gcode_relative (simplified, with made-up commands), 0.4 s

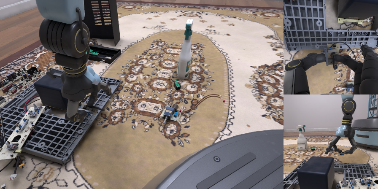R 665 110 94, 17 -1 -98, 66 -74 12, 22, tips 0 -26 157, 30 100 174, 0 19 160, -30 100 173. Camera 172 140 523, 70 -34 -63, -46 -89 -3

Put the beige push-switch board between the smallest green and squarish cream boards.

G91 G1 X-3.1 Y-67.0 Z0.3 A-0.4 B1.4 C-15.7 S7.3
